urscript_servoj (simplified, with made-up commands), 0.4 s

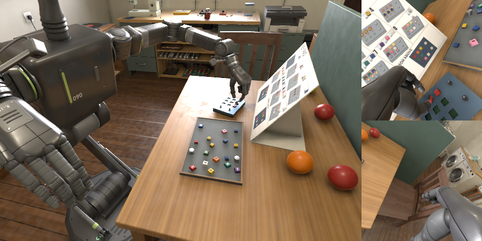R joints 104 73 -56 127 -96 98 -128, 409 -293 289, 0 0 -100, 100 0 0, 96, tips 15 -12 123, 21 106 124, 4 106 125, -13 107 122, -28 104 102. L joints 78 84 -77 97 91 -46 -7, 497 457 61, 0 0 -100, -95 30 0, 11, tips 15 -29 124, 15 -65 125, 7 -44 74, -10 -40 66, -21 -39 60. Torso joints 189. Camera 704 -387 560, -42 68 -60, 87 50 -4
right: servoj([1.8094, 1.2670, -0.9816, 2.2203, -1.6682, 1.7069, -2.2425])
right: rq_move(0)
right: set_thumb([0.015, -0.012, 0.123])
right: set_index([0.021, 0.106, 0.124])
right: set_middle([0.004, 0.106, 0.125])
right: set_ring([-0.013, 0.107, 0.122])
right: set_little([-0.028, 0.104, 0.102])
left: servoj([1.3540, 1.4715, -1.3358, 1.6880, 1.5922, -0.7992, -0.1209])
left: rq_move(226)
left: set_thumb([0.015, -0.029, 0.124])
left: set_index([0.015, -0.065, 0.125])
left: set_middle([0.007, -0.044, 0.074])
left: set_ring([-0.010, -0.040, 0.066])
left: set_little([-0.021, -0.039, 0.060])
set_torso([0.189])

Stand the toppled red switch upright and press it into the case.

left: servoj([1.3338, 1.4757, -1.3482, 1.7299, 1.4544, -0.7681, 0.0885])
left: rq_move(228)
left: set_ring([-0.010, -0.040, 0.067])
left: set_little([-0.020, -0.039, 0.059])
